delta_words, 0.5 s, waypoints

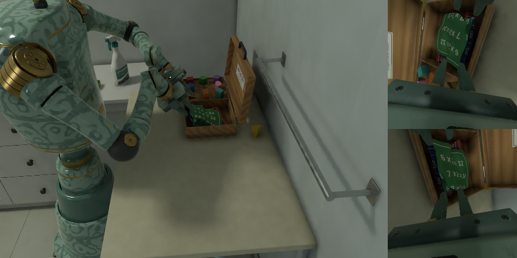R -46 697 1044, 57 78 26, 80 -60 5, 23. L -51 697 1156, 60 78 -17, -80 60 -6, 25. Base. Camera 805, -2 60 80, 100 4 0

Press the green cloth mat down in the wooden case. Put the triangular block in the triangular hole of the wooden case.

R left 11 up 41 near 31 tipnear 4 cw 5 tipleft 4 open 4 L left 17 up 41 away 29 tipaway 3 ccw 4 tipleft 5 open 5 B500500500
